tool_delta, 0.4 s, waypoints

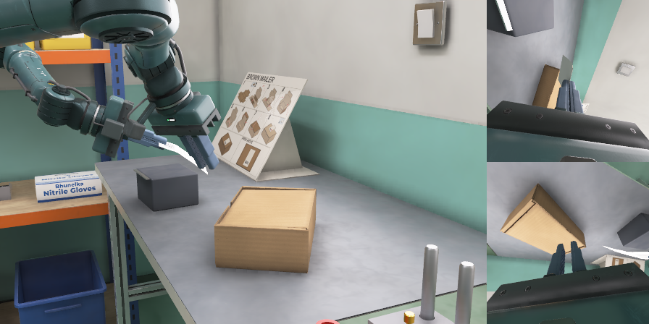R -66 194 867, 36 86 37, -81 9 58, 13. L -171 191 1028, 91 38 16, 38 -92 5, 0. Base. Camera 358, 0 22 97, 100 1 0

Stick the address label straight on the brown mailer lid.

R472415520476512462487 L422531564504473510501 B500500500
